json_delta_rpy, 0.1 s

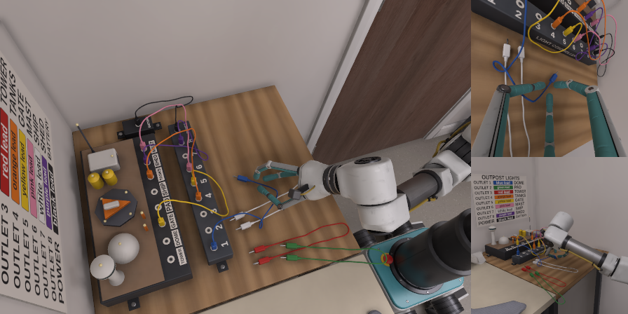R 535 -287 42, 46 -51 -73, -40 -85 34, 20, tips 0 -16 199, 14 8 200, -14 8 200. Base. Camera 756 39 802, -20 -47 -86, -95 32 5

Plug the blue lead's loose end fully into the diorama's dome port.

{"arm": {"position": {"x": 7.9, "y": -7.8, "z": -1.1}, "rotation": {"roll": -0.2, "pitch": -0.5, "yaw": 1.4}}}
